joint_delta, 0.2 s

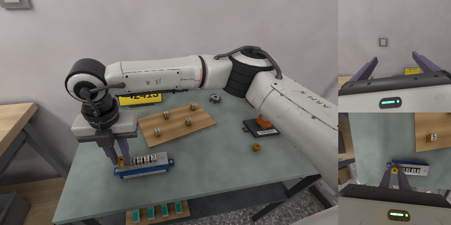R joints 92 9 -88 93 -88 92 97, 416 24 66, 1 0 -100, -23 -97 0, 23. L joints 58 71 -6 133 68 -65 -129, 480 262 462, 94 -32 -7, -30 -93 22, 128. Torso joints 336. Base. Head -20 41. Camera 149 -28 453, 70 -26 -66, -34 -94 0

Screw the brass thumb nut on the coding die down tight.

R500502500500505500630477 L501500500500500500500500 B500500500 E500500
